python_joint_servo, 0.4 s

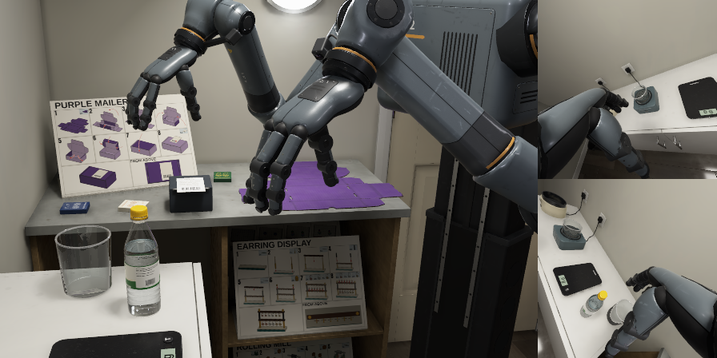R joints 15 26 5 130 25 -107 17, 512 -303 1219, 0 0 -100, 100 0 0, 96, tips 17 -13 122, 29 106 123, 6 107 125, -18 107 121. L joints 36 28 -22 117 22 -103 41, 587 147 1230, 0 0 -100, -100 0 0, 96, tips 17 13 122, 29 -106 123, 6 -107 125, -18 -107 121. Torso joints 847. Base. Camera 1012 621 1457, -59 -74 -33, -78 62 2
right.servo_j([0.267, 0.459, 0.084, 2.276, 0.436, -1.860, 0.299])
right.gripper.move(0.096)
right.move_thumb(0.017, -0.013, 0.122)
right.move_index(0.029, 0.106, 0.123)
right.move_middle(0.006, 0.107, 0.125)
right.move_ring(-0.018, 0.107, 0.121)
left.servo_j([0.623, 0.490, -0.390, 2.034, 0.387, -1.802, 0.708])
left.gripper.move(0.096)
left.move_thumb(0.017, 0.013, 0.122)
left.move_index(0.029, -0.106, 0.123)
left.move_middle(0.006, -0.107, 0.125)
left.move_ring(-0.018, -0.107, 0.121)
torso.move(0.847)
base.move(0.000, 0.000, 0.000)

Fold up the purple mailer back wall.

right.servo_j([0.266, 0.460, 0.089, 2.278, 0.439, -1.861, 0.296])
left.servo_j([0.625, 0.489, -0.392, 2.033, 0.386, -1.803, 0.709])
base.move(0.000, 0.000, -0.086)
